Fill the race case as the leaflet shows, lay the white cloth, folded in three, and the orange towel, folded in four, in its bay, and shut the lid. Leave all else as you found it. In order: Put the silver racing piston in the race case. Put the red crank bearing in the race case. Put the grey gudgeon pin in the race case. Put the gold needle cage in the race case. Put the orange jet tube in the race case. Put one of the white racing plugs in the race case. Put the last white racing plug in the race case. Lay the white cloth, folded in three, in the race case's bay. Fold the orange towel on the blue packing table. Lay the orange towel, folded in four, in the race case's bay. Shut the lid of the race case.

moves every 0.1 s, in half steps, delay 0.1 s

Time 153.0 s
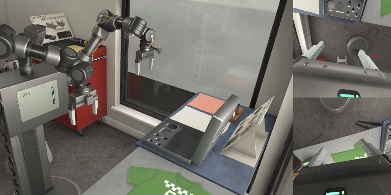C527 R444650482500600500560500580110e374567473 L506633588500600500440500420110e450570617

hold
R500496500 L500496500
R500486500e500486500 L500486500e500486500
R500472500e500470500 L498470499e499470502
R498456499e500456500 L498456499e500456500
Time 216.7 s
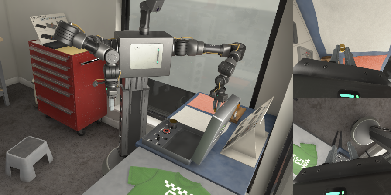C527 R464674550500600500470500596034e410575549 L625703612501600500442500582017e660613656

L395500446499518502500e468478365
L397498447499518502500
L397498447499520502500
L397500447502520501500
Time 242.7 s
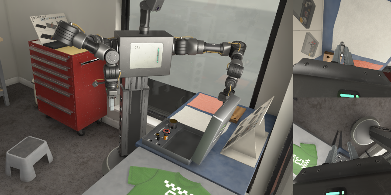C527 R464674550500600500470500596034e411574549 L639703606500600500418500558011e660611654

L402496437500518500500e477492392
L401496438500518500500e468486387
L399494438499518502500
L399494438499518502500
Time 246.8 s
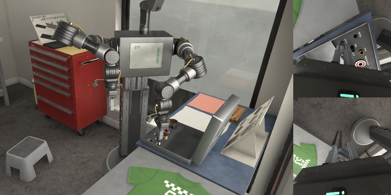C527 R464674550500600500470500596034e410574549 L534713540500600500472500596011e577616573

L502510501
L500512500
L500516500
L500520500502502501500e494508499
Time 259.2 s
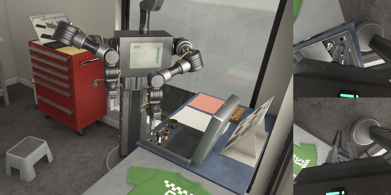C527 R464674550501600500470500596034e411574549 L521704547500600500463500593011e569608573

L498540499
L502526501e503528499
L500512500
L500506500
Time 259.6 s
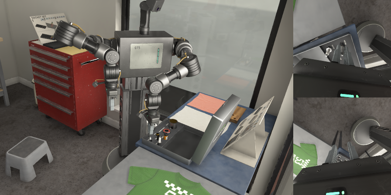C527 R464675550500600500470500596034e410575549 L520710547500600500464500593011e568614573

hold
L502504501
hold
hold
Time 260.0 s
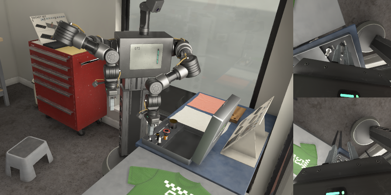C527 R464674550500600500470500596034e410575549 L521711547500600500464500593011e568614573

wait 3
L501498503
hold
L501500503
hold
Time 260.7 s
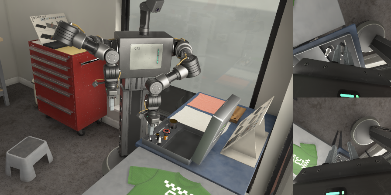C527 R464674550500600500470500596034e410575549 L521711547500600500464500593011e569614573

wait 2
L502500501
L505500503
L509502505
L510502503
L508504502
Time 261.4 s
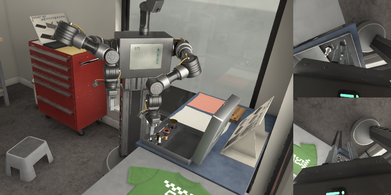C527 R464674550500600500470500596034e410575549 L522711548500600500464500593011e570614573

L504508502
L501510503
L500510500
L500510500
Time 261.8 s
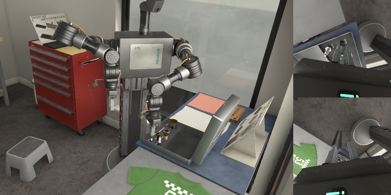C527 R464674550500600500470500596034e410575549 L523713548500600500464500593011e571616573

L500510500
L502512501
L502512501500500500500
L502516501
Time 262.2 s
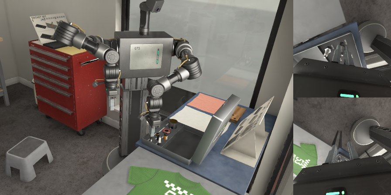C527 R464674550501600500470500596034e410575549 L522714548500600500464500593011e570617573

L502522501
L502524501
L502522501
L502522501
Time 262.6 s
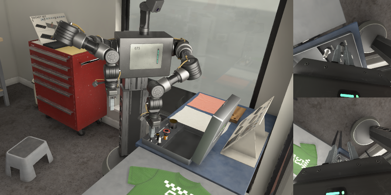C527 R464674551500600500470500596034e410575549 L522715548500600500464500593011e570618573

L502526501
L502528501
L502528501
L502528501
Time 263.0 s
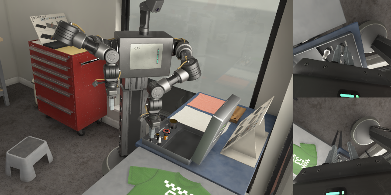C527 R464674551500600500470501596034e410575549 L522717548500600499464500593011e570620573

L502528501
L501500498
L502500501
hold
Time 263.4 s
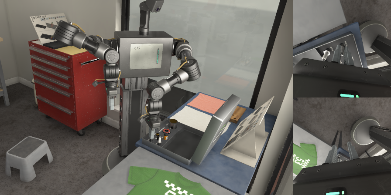C527 R464674551500600500470500596034e410575550 L522718547500600500464500593011e570620573

hold
hold
hold
L502502501500500500510
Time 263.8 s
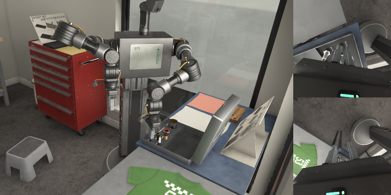C527 R464674550501600500470500596034e410575550 L522718547500600500464500593011e570620573

hold
hold
hold
R502502501 L499496502
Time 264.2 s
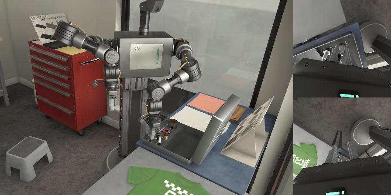C527 R464674550500600500470500596034e410575549 L523718548500600500464500593021e570620573

R511512501 L499482502
R527522500 L500462500
R547536501500498500500 L504440500
R563546500501496498500 L514428503500500500513
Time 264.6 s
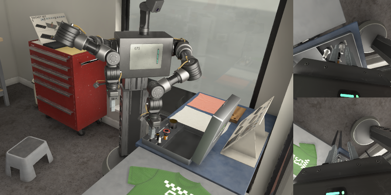C527 R467677550500600500470500595034e416577546 L522713548500600500464500593021e572615573

R579552500 L539432511
R590552499499496497500e599536469 L563446521
R600546502499496497500e607532476 L589466527501498503500e596466519
R605538502501496498500e605532484 L604484530
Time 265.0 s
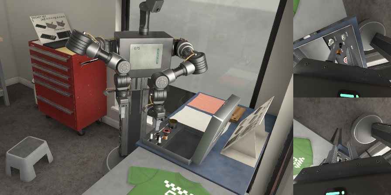C527 R483688550502600500467500595034e436585540 L532700550500600499464501593034e585607575

R607530501501496498500e601530491 L611492534499498502500
R609526502e600528497 L612494535499498502500
R607520501499496497500e598522505 L611492534
R610516500500496496500e597524511 L609494533501498503500
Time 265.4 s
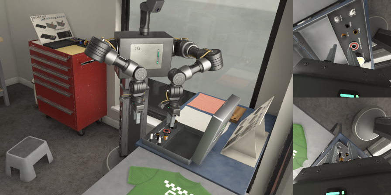C527 R505694550502600501465500594034e457590539 L554698557498600499462500593034e608604583

R608514499e593524516 L608494535
R608516499501496498500e595526521 L611494534499498502500
R607516501501496498500e590524526 L607494532
R605516502499496497500e587522531 L601494531499498502500
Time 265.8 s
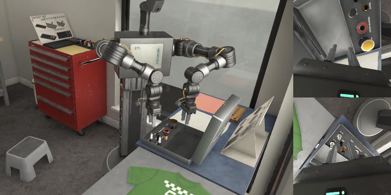C527 R528697550503600502462499593034e476595543 L577697564496600498461500592034e628602596

R594514501499496497500 L585502527
R580510501 L563512521
R558508500 L537520512500500500500
R538506499499500497500 L516524504
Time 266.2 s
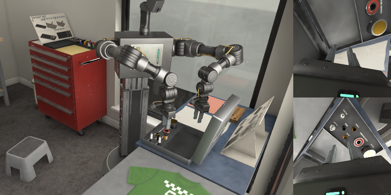C527 R546700550504600502461500592034e490600549 L593698569495600498460500592034e638604606

R517504497 L503516499
L498506499
R500500500
hold
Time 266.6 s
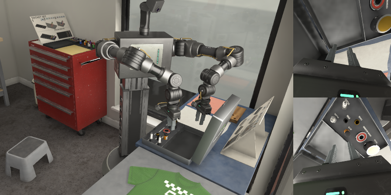C527 R550701550505600502461500592034e492601550 L594701569495600498461500592034e638606606

hold
B500500503
B500500513
B500500528
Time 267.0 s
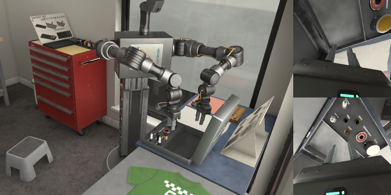C527 R551701550505600502460501592034e494601550 L594701569495600498460500592034e639606608

R503498504500498500500 L503500504 B500500543
B500500554
L504500505 B500500564
R502500501 B500500570
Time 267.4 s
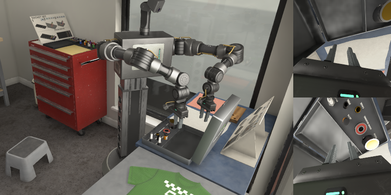C527 R566701559505600503447500585034e511601551 L606701583496600497448500585034e646606631

R500500500 B500500574
B500500573
B500500570
B500500563
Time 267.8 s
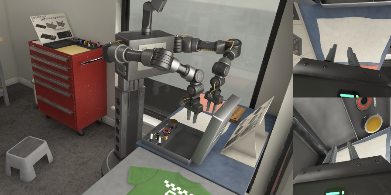C527 R588701576504600503430500571034e536601556 L622701609496600496431500572034e650606664

B500500555
B500500544
B500500531
R497500496 L497500496 B500500517
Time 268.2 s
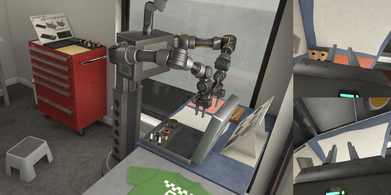C527 R600701591503600504420500560034e551601563 L629701629497600495420500560034e649606685

R496500495 L498500495
hold
hold
hold
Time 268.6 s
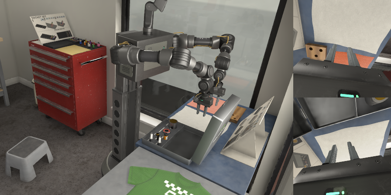C527 R601701592504600504419500558034e552601563 L629701630497600496419500559034e649606686

hold
R504512500 L504512500
R508528497 L508528497
R513550496 L514548494
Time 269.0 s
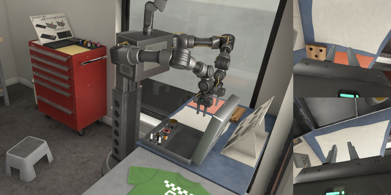C527 R602702592504600504419501558034e552603563 L630703631497600496419500559034e649607685

R521564495500502500500 L519562494
R524574497e514580516 L523574494
R524578497e511590519 L523578494
R515572497500502500500e508576520 L518570496500502500500
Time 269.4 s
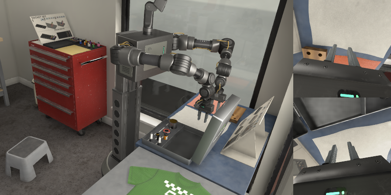C527 R606715591503600504419500559034e555617567 L634716629497600496419500559034e649617683

R508562497e506560519 L508560497
R503546499 L503544499
R500532500 L500530500
R500520500 L500520500
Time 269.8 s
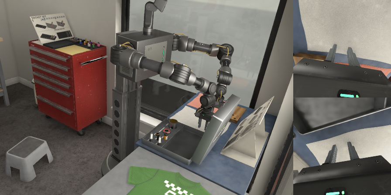C527 R608727591503600504420500560034e555627570 L636727629497600496420500560034e648624681

R500516500e500520504 L500516500
R500510500e499520502 L500510500
hold
hold
